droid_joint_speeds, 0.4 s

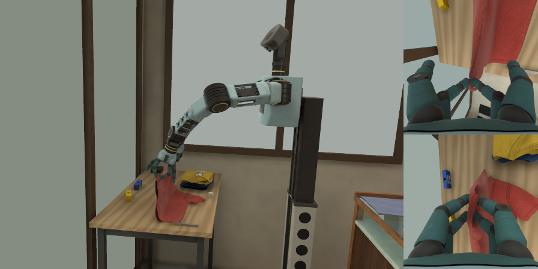R joints 82 2 -124 58 69 -70 -104, 589 -114 1027, 34 -41 -85, -92 2 -38, 0, tips 19 -6 132, 19 10 132, -19 8 132, -19 -8 132. L joints 88 29 -126 79 -107 38 -114, 590 170 1016, 37 -7 -93, -93 -4 -37, 112, tips 19 71 129, 19 -70 129, -19 -8 128, -19 8 128. Torso joints 939. Base. Camera 256 1559 1450, 10 -98 -16, -99 -11 4

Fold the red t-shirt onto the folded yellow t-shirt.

[0.01, 0.01, 0.00, 0.04, -0.01, -0.01, 0.02, 1.00, 0.000, 0.000, 0.000, 0.000, 0.000, 0.000, 0.000, 0.000, 0.000, 0.000, 0.000, 0.000, 0.01, 0.01, -0.01, 0.03, -0.02, 0.00, 0.03, 0.00, 0.000, 0.000, 0.000, 0.000, 0.000, 0.000, 0.000, 0.000, 0.000, 0.000, 0.000, 0.000, 0.000, 0.002, 0.000, 0.000]
